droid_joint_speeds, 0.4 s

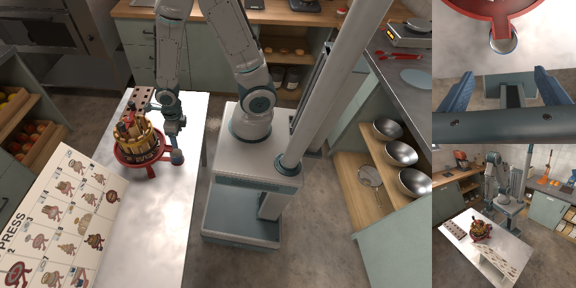R joints -12 22 -1 147 2 12 4, 337 55 170, 0 0 -100, 9 -100 0, 76. Torso joints 599. Base. Camera 101 567 840, 9 -60 -80, -99 -17 1

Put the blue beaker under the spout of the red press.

done
